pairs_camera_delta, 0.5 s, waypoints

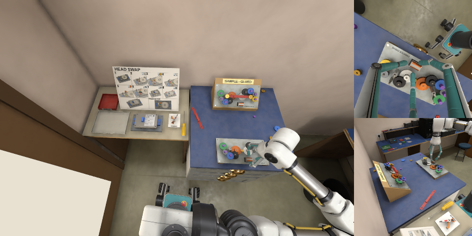R 416 224 842, 1 48 88, -100 -4 3, 37, tips 0 -25 200, 22 12 199, -22 12 200. Base. Camera 908, -1 -48 -88

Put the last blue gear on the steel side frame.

position x=+0 y=-15 z=-26 rotation rx=+0.0 ry=-0.2 rz=-0.4 grip=-1 thumb thumb_x=+0 thumb_y=+0 thumb_z=+0 index index_x=+0 index_y=+0 index_z=+0 middle middle_x=+1 middle_y=+0 middle_z=+0 | base forward=+0 left=+0 turn_left=+0.0
